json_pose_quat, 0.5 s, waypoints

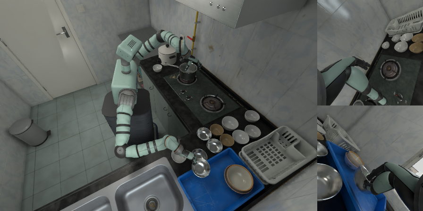R 455 -588 128, 38 -29 -88, 70 -54 47, 0, tips 15 34 103, 19 43 104, 2 42 105. L 530 -25 402, 0 0 -100, -100 0 0, 81, tips 13 10 103, 18 -89 104, 3 -90 105. Base. Camera 270 -892 1061, 0 64 -77, 100 -5 -5
{"right": {"position": [0.455, -0.588, 0.128], "rotation": [0.219, 0.870, 0.429, 0.109], "gripper": 0.000, "thumb": [0.015, 0.034, 0.103], "index": [0.019, 0.043, 0.104], "middle": [0.002, 0.042, 0.105]}, "left": {"position": [0.530, -0.025, 0.402], "rotation": [0.002, -0.707, 0.707, -0.001], "gripper": 0.081, "thumb": [0.013, 0.010, 0.103], "index": [0.018, -0.089, 0.104], "middle": [0.003, -0.090, 0.105]}, "base": [0.000, 0.000, 0.000]}

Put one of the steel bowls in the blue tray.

{"right": {"position": [0.470, -0.703, 0.120], "rotation": [0.238, 0.922, 0.296, 0.072], "thumb": [0.014, 0.053, 0.094], "index": [0.016, 0.029, 0.097], "middle": [0.005, 0.032, 0.099]}, "left": {"position": [0.530, -0.025, 0.403], "rotation": [0.000, -0.707, 0.707, 0.003]}, "base": [0.000, 0.000, -0.001]}
